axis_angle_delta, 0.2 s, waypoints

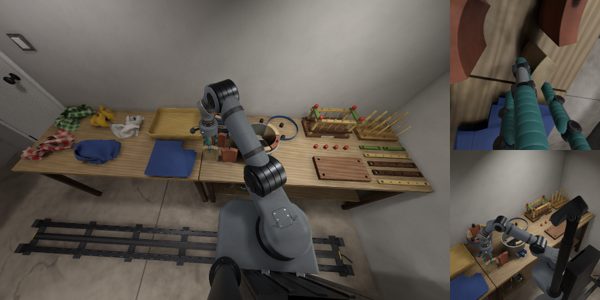R 531 293 115, -11 0 -99, -50 -87 6, 49. Base. Camera 10 173 900, 54 3 -84, 6 -100 0

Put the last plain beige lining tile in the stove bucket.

position: 0.0 0.1 -0.1; rotation: 0.57 -0.71 -0.42 0.1
